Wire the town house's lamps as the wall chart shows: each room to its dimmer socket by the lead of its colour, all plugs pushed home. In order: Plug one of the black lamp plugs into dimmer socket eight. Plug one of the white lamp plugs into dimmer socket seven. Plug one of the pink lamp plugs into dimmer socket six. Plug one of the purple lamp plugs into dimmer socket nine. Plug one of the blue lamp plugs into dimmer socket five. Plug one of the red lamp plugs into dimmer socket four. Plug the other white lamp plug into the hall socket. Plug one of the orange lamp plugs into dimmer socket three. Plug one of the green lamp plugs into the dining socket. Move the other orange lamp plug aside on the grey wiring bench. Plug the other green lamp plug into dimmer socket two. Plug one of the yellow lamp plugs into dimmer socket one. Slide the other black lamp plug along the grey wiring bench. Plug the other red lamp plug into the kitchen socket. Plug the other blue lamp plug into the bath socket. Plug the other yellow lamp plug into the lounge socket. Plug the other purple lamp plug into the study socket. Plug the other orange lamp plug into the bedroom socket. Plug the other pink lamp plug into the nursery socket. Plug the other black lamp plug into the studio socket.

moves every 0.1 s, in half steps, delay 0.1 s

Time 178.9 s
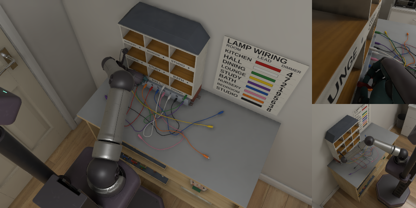C558 R471813489528587541583500444000t516536605i519557608m507545563r490543556l478542551e459720415

hold
R504494503t502509496i502490494
R502494499t501500500i500499500
Rt500498500i500502500
R500494496t500496500i499504500
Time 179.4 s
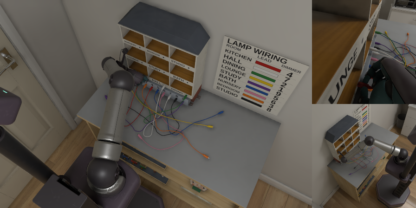C558 R471812490528587541583500444002t516535606i518558608m507545563r490543556l478542551e459719415

R494478485t500493500i499507499m500499503r500499502l500499501
R485460469t501494501i499506500m500499506r500496504l501497503
R475444450t502498501m500500506r500499505l501498505
R472442429i500501500m500500506r500499503
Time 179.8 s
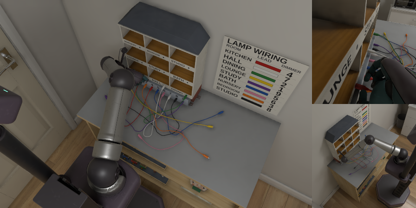C558 R469807486528587542583500444011t517528606i518565608m507544568r490541559l479539554e460713413

R493452401m500499505r500501504l500500502
R523466376m500499504r500500504l500500502
R551480357
R569490352r500500502l500500502
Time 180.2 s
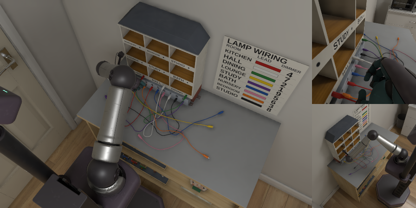C558 R470801468528586542583500444010t518529606i518565608m507543573r490541564l478539557e466699404

R584494355r500500502
R598498363m500500501r500499501l501500502
R613502378r500499501
R625504392
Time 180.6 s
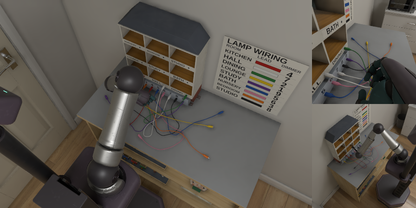C558 R485800446528586542583500444010t518529606i518565608m507543574r490540566l479539559e474687392

R636508407
R644508414
R646508417
R648508421
